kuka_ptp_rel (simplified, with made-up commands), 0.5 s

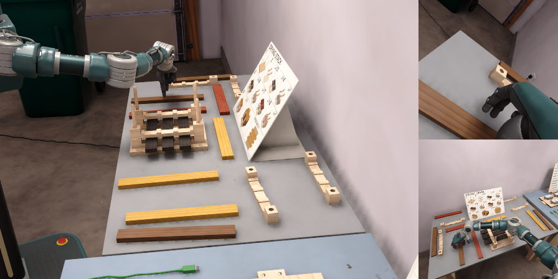R joints 76 19 -86 66 93 -49 -24, 642 62 48, 0 1 -100, 42 91 1, 47, tips 15 16 124, 24 78 125, 6 78 125, -10 40 66, -21 39 60. Torso joints 661. Base. Camera -36 -1748 796, 39 80 -46, 89 -45 -5

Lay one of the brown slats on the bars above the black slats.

PTP_REL {A1 -2.80, A2 -1.16, A3 0.41, A4 -3.11, A5 -0.24, A6 1.53, A7 -2.99}
GRIP(47.1)
